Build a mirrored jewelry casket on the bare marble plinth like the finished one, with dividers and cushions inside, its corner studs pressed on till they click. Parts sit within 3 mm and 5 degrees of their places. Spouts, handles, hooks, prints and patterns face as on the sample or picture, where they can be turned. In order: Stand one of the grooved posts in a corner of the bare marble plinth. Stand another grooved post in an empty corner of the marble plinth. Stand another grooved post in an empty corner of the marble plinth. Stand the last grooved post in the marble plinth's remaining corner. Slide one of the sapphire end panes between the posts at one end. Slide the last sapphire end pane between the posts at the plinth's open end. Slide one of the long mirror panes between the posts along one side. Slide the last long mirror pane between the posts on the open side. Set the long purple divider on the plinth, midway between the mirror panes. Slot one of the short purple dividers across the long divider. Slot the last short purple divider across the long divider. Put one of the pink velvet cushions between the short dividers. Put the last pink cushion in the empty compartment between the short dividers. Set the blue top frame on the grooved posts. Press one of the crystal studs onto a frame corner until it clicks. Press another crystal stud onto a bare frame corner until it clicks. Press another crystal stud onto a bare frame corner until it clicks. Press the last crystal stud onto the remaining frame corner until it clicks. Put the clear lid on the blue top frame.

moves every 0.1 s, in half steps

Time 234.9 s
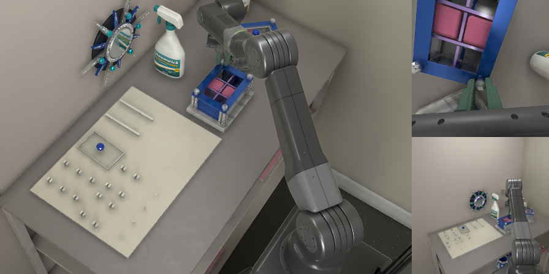C557 R536838545500600500402501520016e553737464

hold
R501490496499500502514
hold
hold
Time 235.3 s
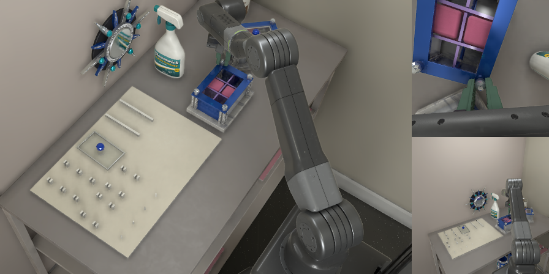C557 R536838545500600500402500520016e553736464

hold
hold
hold
hold
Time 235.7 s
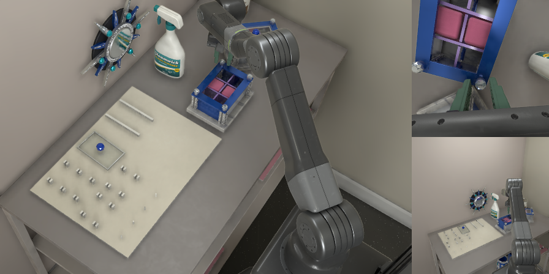C557 R536837545500600499402500520030e553736464

hold
hold
R500490497
R500480497500500500470
R500476497
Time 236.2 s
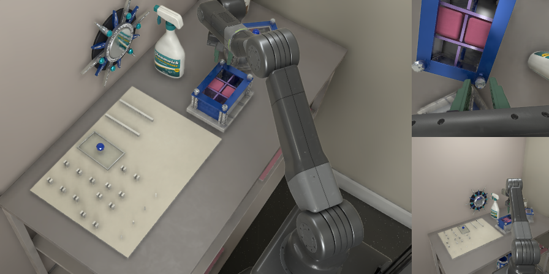C557 R536836545500600499402500520030e553735464

R501480496
R502488497
R501496498
hold
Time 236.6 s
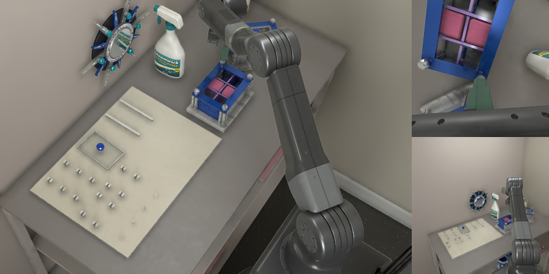C557 R536833545500600499402500520000e554734463

R500502497
R501504496
R501508496
hold
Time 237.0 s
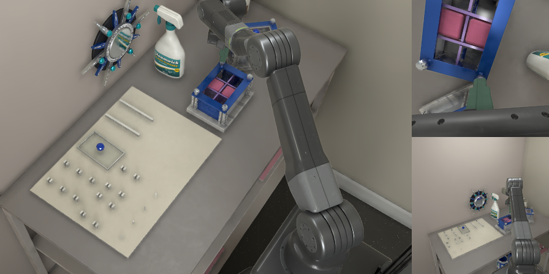C557 R536834545500600499402500520000e554735463

hold
hold
R500508497
R500516497
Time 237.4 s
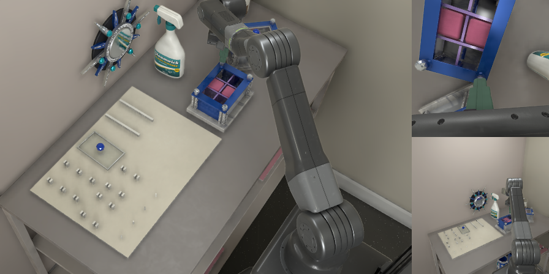C557 R536835545500600499402500520000e553735464

R500524497
R500534497
R500542497
R500550497
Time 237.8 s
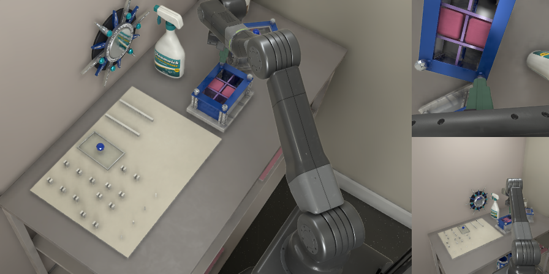C557 R536835545500600500402499520000e553735464

hold
R500552497
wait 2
R500540497
R500524497
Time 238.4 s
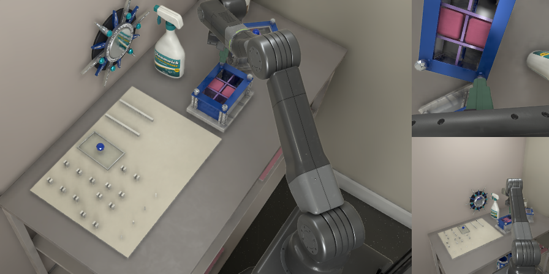C557 R536835545500600500402500520000e553736464

R500492497
R494460491498498499537
R477440468503492500500
R457446438502488501500
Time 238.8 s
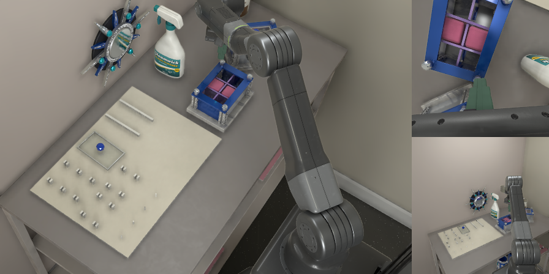C557 R533827541500600500401500516000e553731460

R441468418500484500500
R436490415500482500500
R436498412500482500500
R438498413500482500500
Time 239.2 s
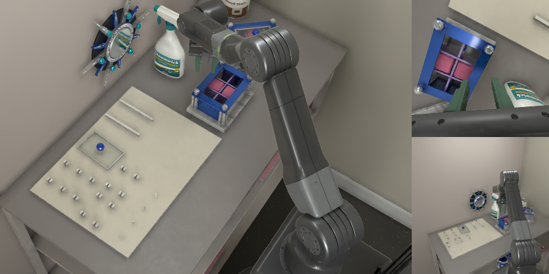C557 R519825523500600500400500503037e548720449

R434498415500482500500
R430498417500482500500
R427500420500482500500
R425498424500482500500
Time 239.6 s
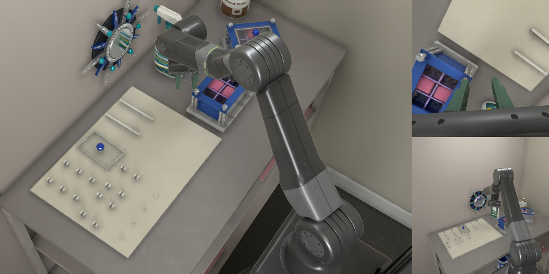C557 R504825506501600500401501490037e541715438

R422500427499480502500
R417498430499480502500
R414498435500482500500
R413498440500482500500
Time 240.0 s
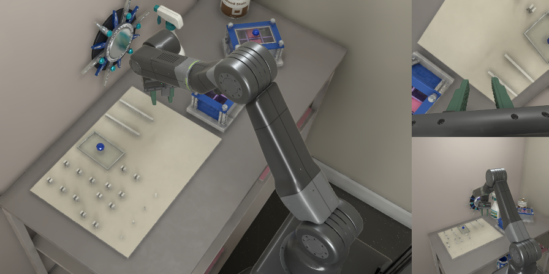C557 R486825491501600500403501476037e533714430

R409500444499482502500
R408500449499482502500
R406500452500482500500
R404500455502482501500
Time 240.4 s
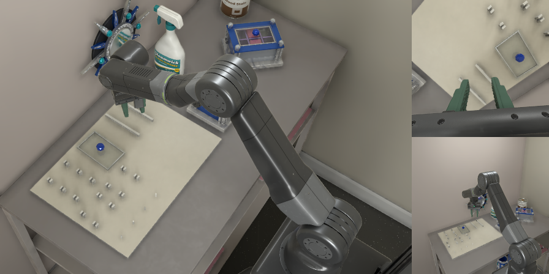C557 R466825481501600500407501463037e523718424

R404506455499482502500
R408514456499482502500
R420540463500484500500
R436564469500488500500
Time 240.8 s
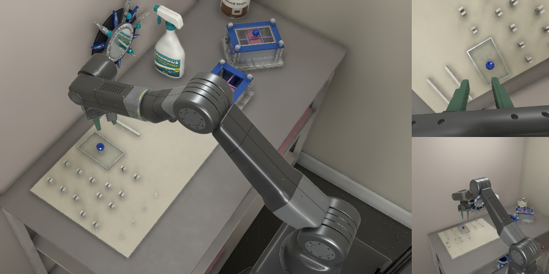C557 R447831472501600500412501452037e512728420

R460578480499492502500
R480576490500496503500
R495558496
R500536497
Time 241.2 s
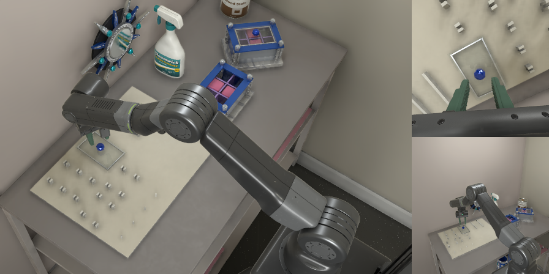C557 R443845470500600500414500450037e505738420

R501516498
R503504500
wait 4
R502498501
hold
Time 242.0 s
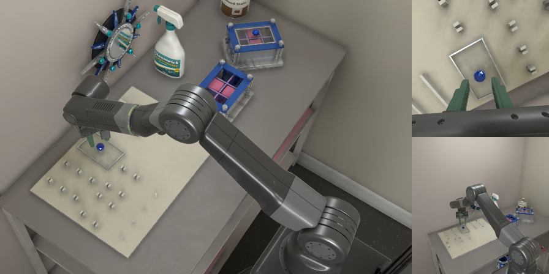C557 R443847470500600500414500450037e505739421

hold
hold
R503508500
R503518500
R503530500
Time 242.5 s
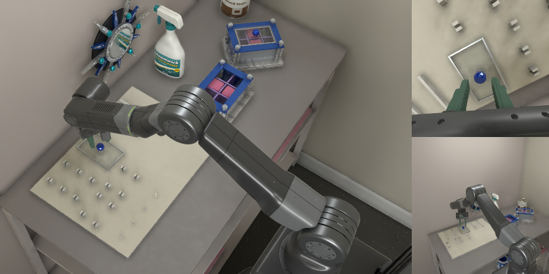C557 R443849470500600500414500450037e504740421

R503536500
R503534500500498500500
R503524500
R503512500500500500500
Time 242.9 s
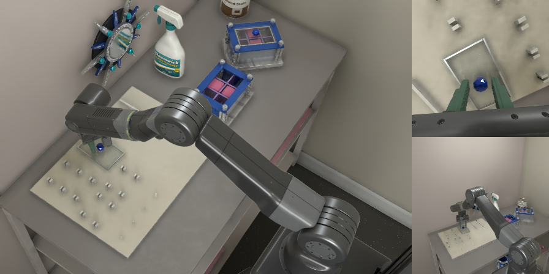C557 R443856470500600500414500449037e503744422

hold
hold
R501496498500500500463
hold
hold
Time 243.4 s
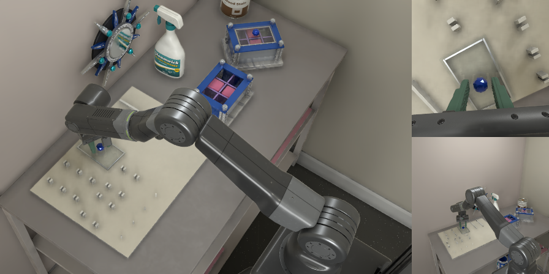C557 R443856470500600500414500449037e503744422

hold
hold
hold
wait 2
R503486500
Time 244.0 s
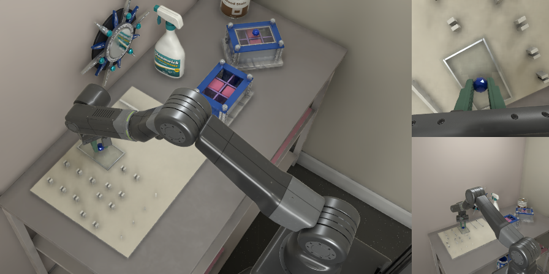C557 R443856470500600500414500449022e503744422

R503470500
R503442500
R504420501500502500500
R512400507500506500500
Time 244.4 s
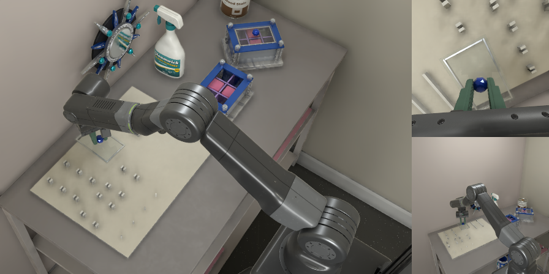C557 R444843470500600500413500450022e506738421

R522396511500510500500
R538400519500516500500
R554412528500524500500
R570438537500530500500
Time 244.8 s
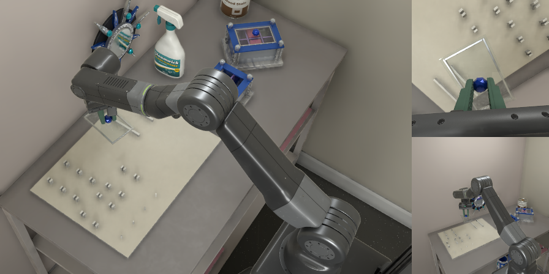C557 R453823475500600500407500463022e515725420

R579462542500536500500
R585482544498538499500
R585492544500538500500
R584498545501538498500
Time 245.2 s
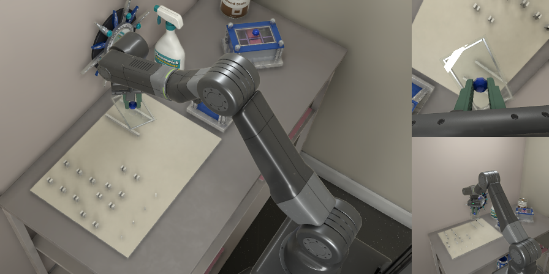C557 R470820485500600500400500490022e525717424

R585500544501538498500
R584498545500538500500
R583498542500538500500
R583498542500538500500
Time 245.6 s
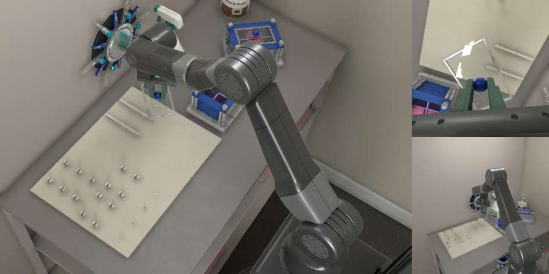C557 R488820495500600500402500518022e533714429

R583498542500538500500
R585498544500538500500
R585498544501538498500
R583498542501538498500
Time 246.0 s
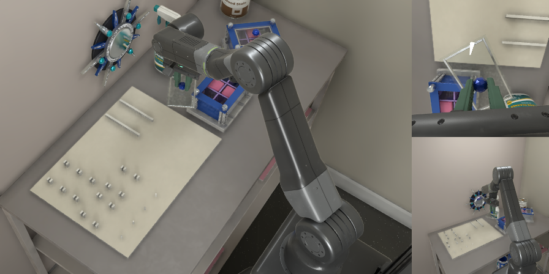C557 R506820505500600500411500545022e541712435

R582498544500538500500
R582498544500538500500
R583498542501538498500
R583498542501538498500
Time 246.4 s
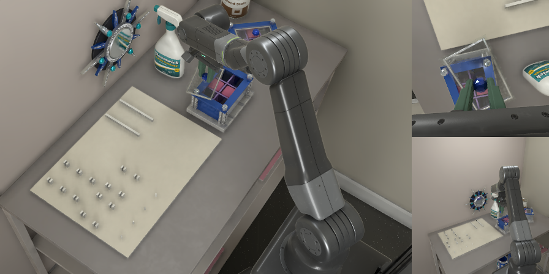C557 R523820515500600500427500569022e549712440

R582502541500536500500
R568520533500532500500
R549538524500524500500
R526542512501512498500
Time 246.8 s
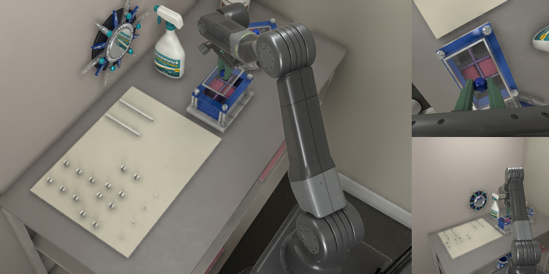C557 R536826522500600499443501582022e555714447

R510530503
R502514497
hold
R500498497
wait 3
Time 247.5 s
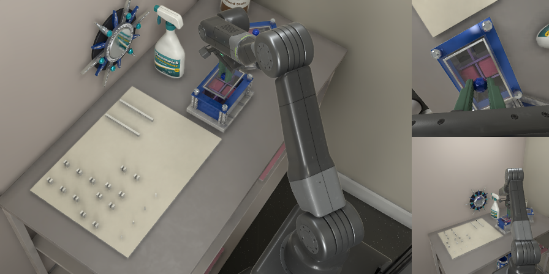C557 R536829522500600500443500582022e555716449

hold
R499498494
hold
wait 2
R501504498503500502500
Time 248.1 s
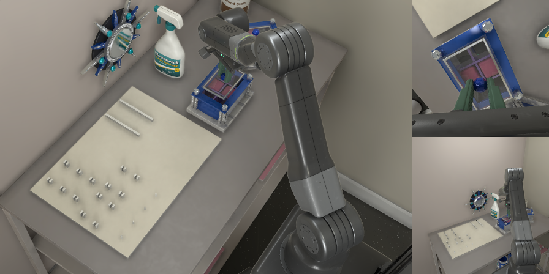C557 R536829522500600500443500582022e555716449

R500512500508500503500
R501516498509500504500
R498516499508500503500
R501512498
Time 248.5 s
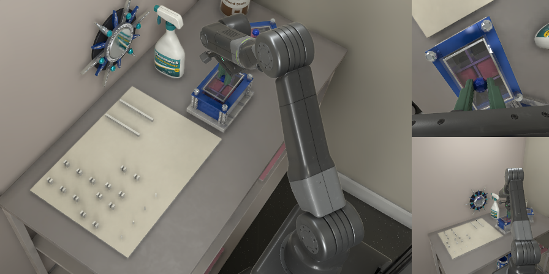C557 R536832522497600505444494582022e555716448

R501510498502500501500
R501506496
R502504491498500499500
R500504493492500497500
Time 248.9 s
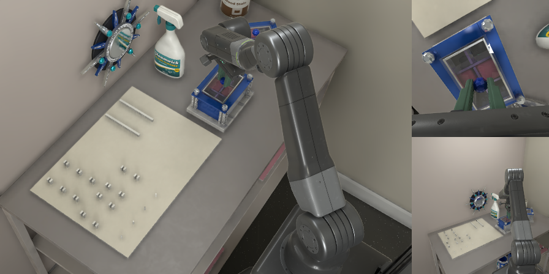C557 R536834522497600505444494582022e555716449

R500508497489500494500
R500508500
R500506500
R500500500500500500500
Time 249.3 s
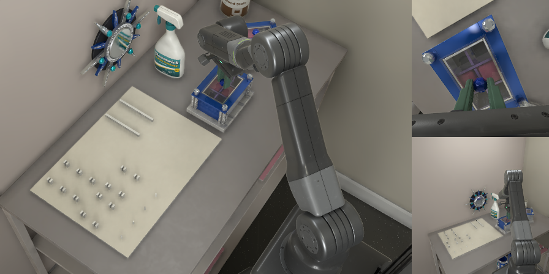C557 R536836522500600500443500582022e553719451

hold
hold
hold
R501500496500500500514
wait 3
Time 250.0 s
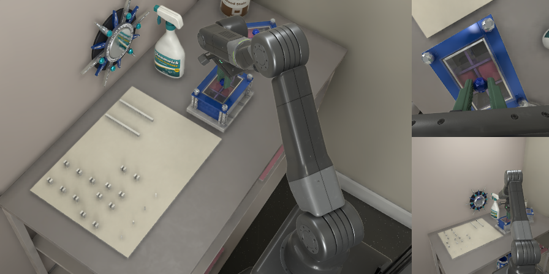C557 R536836522500600500443500582034e553720451

hold
hold
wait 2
R501486498
R501470498
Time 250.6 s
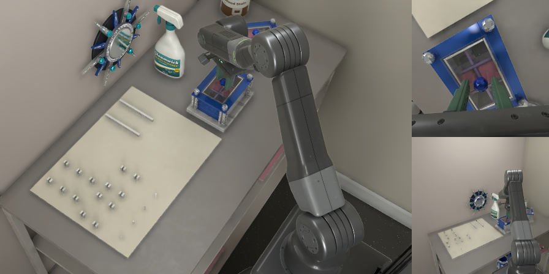C557 R536835522500600500443500582036e554719451

R502446494
R504430488500500500540
R509424474500500500540
R512430464500500500540
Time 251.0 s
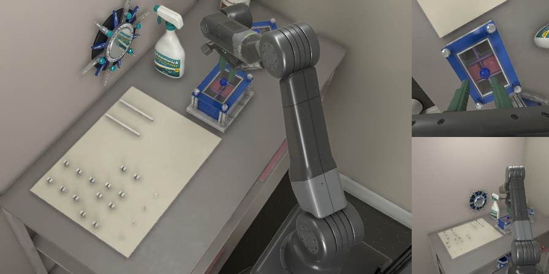C557 R538821519500600500443500582036e557712445

R510448467500500500540
R507470478500500500540
R504488488498500499540
R502494494498500499534
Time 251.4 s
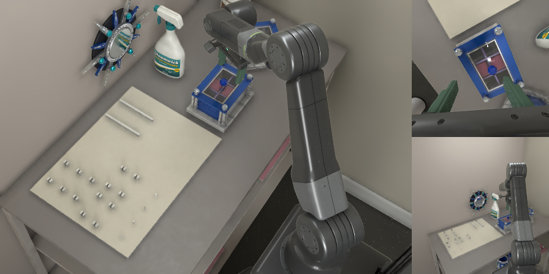C557 R539815515500600500443500582076e559707439

hold
hold
hold
hold
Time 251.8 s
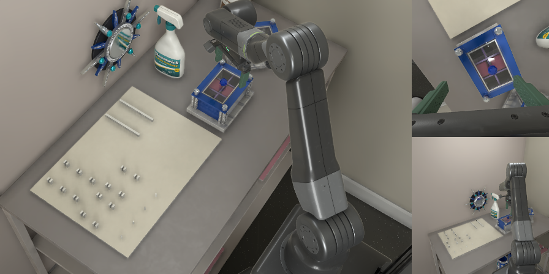C557 R539815515500600499443501582110e559707439

hold
hold
hold
hold
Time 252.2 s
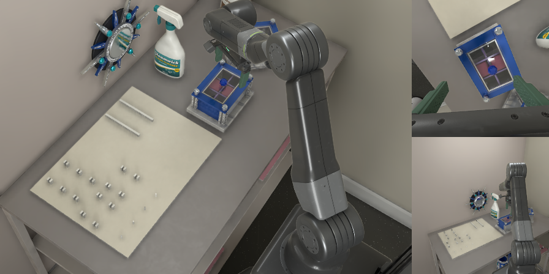C557 R539815515500600499443501582110e559707439

hold
hold
hold
hold
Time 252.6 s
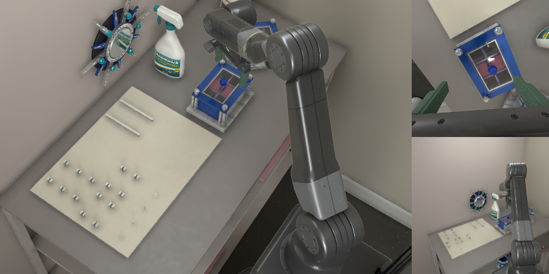C557 R539815515500600499443501582110e559707439

done
